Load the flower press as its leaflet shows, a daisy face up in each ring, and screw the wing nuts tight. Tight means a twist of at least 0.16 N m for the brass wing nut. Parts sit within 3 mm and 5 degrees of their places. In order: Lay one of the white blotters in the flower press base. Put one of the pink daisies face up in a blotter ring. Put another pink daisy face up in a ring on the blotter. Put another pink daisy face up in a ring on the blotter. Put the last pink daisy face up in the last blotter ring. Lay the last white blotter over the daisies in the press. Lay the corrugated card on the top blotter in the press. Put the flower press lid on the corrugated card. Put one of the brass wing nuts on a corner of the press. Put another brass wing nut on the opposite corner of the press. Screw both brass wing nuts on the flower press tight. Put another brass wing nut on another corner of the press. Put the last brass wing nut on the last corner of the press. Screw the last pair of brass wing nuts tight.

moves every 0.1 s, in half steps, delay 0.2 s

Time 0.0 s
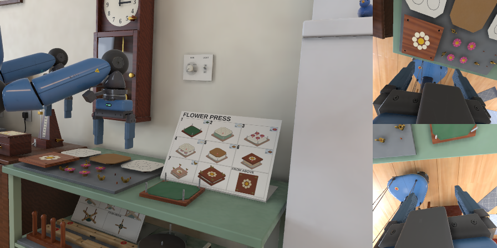C507 R453546463500600500592500461094e384512431 L375537553500600500592500461094e317499503

hold
B502497499
B508490496
B515479493
B522469490
B527462487
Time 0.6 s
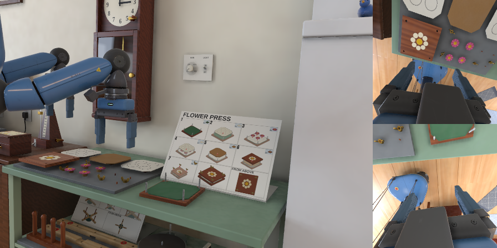C507 R455545463501600500592499461094e386512431 L378536554501600500592499460094e319499503

B531457484
B532454484
B532455484
B530458485
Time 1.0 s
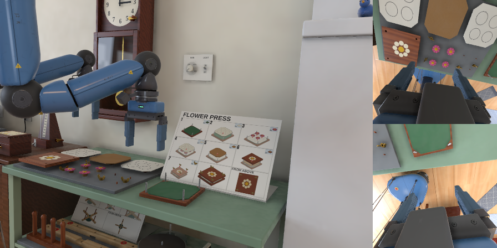C507 R479546462500600500590500457094e405512433 L406537556500600500590500457094e341499507

B526464487
L496498499 B521470490
B515479492
B508489496
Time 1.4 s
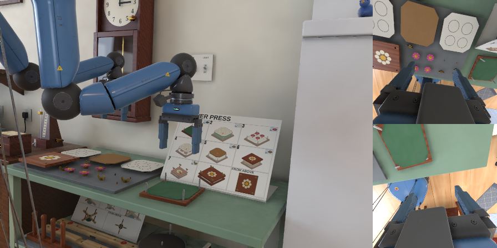C507 R502546460500600500588500453094e428512434 L433537557500600500588500453094e368498511

hold
hold
hold
hold
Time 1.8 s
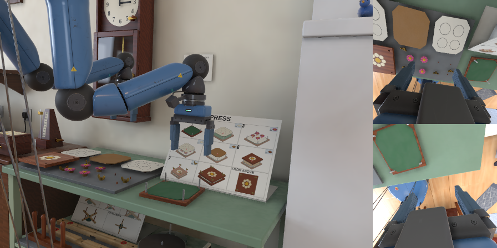C507 R508546459500600500588500452094e436512434 L440537557500600500588500452094e376498512

hold
hold
R503506500 L503504500 B500500500
R497514500e500516500 L497516500e500516500
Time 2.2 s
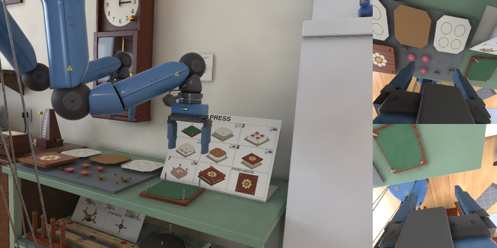C507 R507546459500600500588500452094e435512434 L439537557500600500588500452094e375499512

R494530498e500534500 L494532498e500534500
R496542499e498542499 L496544499e498544499
R502548501e498542499 L502548501e498542499
R504548501e498540499 L503548500e500542500
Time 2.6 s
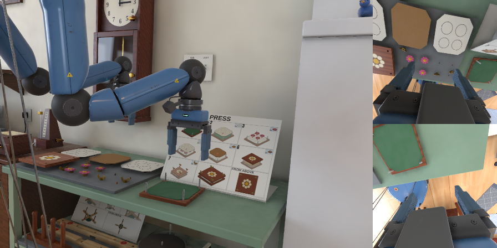C507 R506551459500600500588500452094e435516434 L438542557500600500588500452094e375502512

R503544500e500540500 L503542500e500540500
R498538499e500540500 L500538500e500540500
R497528500e502540501 L497528500e502540501
R497514500e504528501 L497514500e502528501
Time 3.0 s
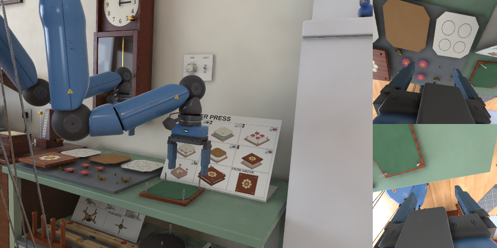C507 R507562459500600500588500452094e435525434 L439553557500600500588500452094e375511512

R500502500 L500502500
hold
hold
hold
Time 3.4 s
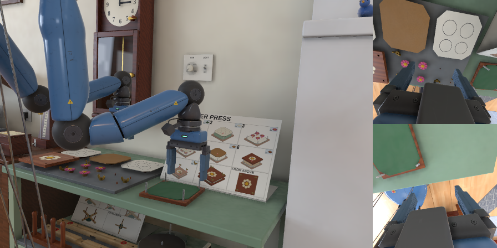C507 R506564459500600500588500452094e435531434 L439555557500600500588500452094e376517512

R493502512500500500488 L502506504500500497460
R486504532 L504514511496500495460
R478508559502500501500 L507526518494498491460
R469510580 L512534527494498488500
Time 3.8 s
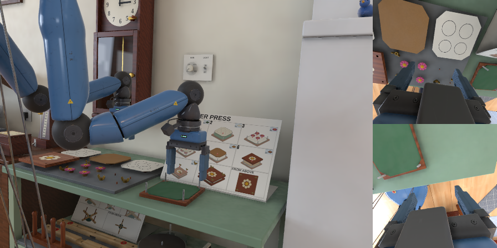C507 R506565461500600500588500452094e435531434 L439556557501600499588499452094e375517512

R464510593500498503500 L514538531494498485460
R462510597502498504500 L513540532492498484460
R462512597 L514542531492498484500
R462512597503500502500 L514540531492498484500
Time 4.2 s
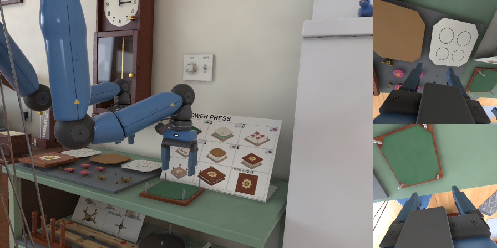C507 R499567479499600500588501453082e436531436 L442564563511599494588488454053e375516516

R462510599 L514538531492498484500
R462510599502498504500 L514534528494498485500
R462512599 L510526520496498489500
R463512598503500502500 L505516514498500493500
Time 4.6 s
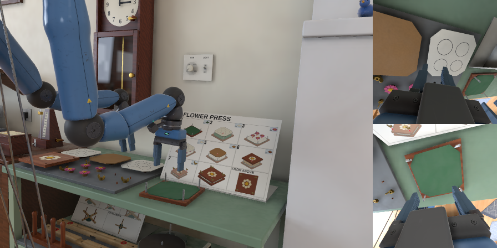C507 R490569501497600501588503453082e439530441 L445573570522597488586475456035e374514521

R462510597505500504500
R462510597 L502500501
R463510598503500502500
R463510598503498502500
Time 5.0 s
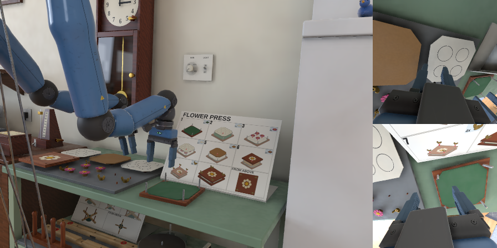C507 R482572522495600502588506453082e443528452 L446576573527595486585470457035e375512524

R462510599502498504500
R463510598
R473508592503500502500
R484508581
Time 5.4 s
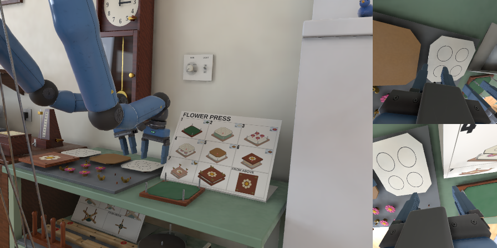C507 R473575544493600503589508454082e446523467 L446576573527595487585470457035e375512524

R498504556503498502500
R507500530503498502500
R509498512
R505498504
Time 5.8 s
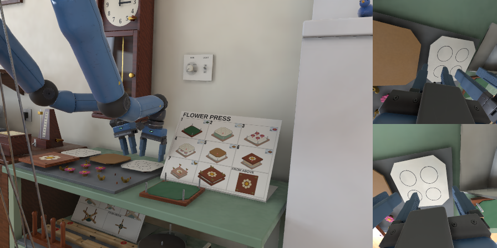C507 R470576559491600504589510455082e448515481 L446576573527595487585470457035e375512524

hold
R500500500
R500502500
R498510499 L498508499
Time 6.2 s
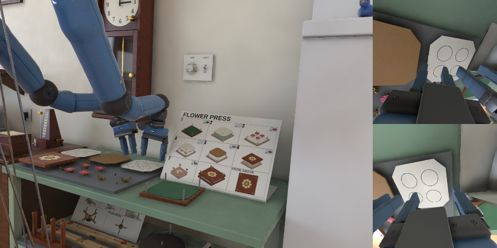C507 R471576560491599505589511455082e449514482 L446576573527595487585470457035e375512524

R498520499 L498520499
R498532499 L498534499
R498538499 L500538500
R496530502 L504528498
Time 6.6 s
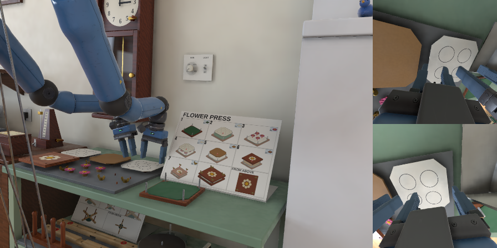C507 R471580560491599505589510455082e449514482 L446579573526595487585470457035e375512524

R493518502 L508516496
R490506503 L509506494
R490498503 L508498493
R493488502 L505488496
